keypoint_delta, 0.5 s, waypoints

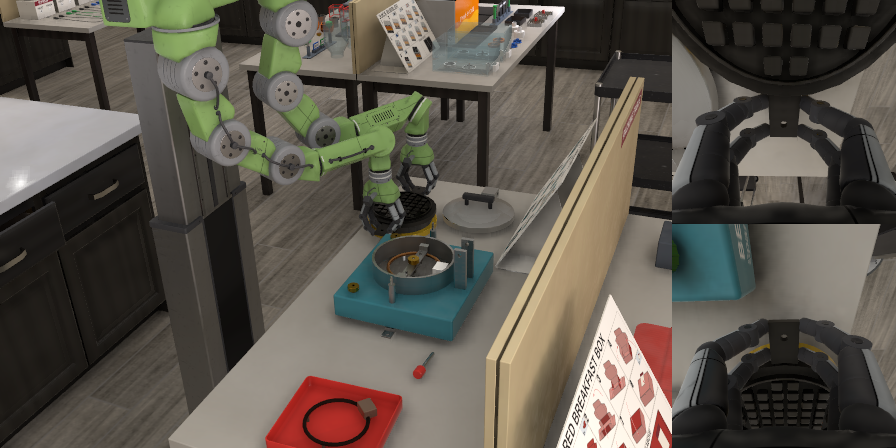R 54 1043 1880, 1 100 0, -89 1 45, 27, tips 18 -21 146, 18 22 146, -18 22 146, -18 -21 146. L 167 1044 2104, 0 100 0, -89 0 45, 27, tips 18 21 146, 18 -21 146, -18 -22 146, -18 21 146. Base. Camera 1092, -3 48 88, 100 7 0

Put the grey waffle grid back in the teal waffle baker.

R535395397486500507512500494t500511496i500484494m500484494r500518493 L535394397513500494486500507t500488496i500516494m500516495r500484495 B500500500
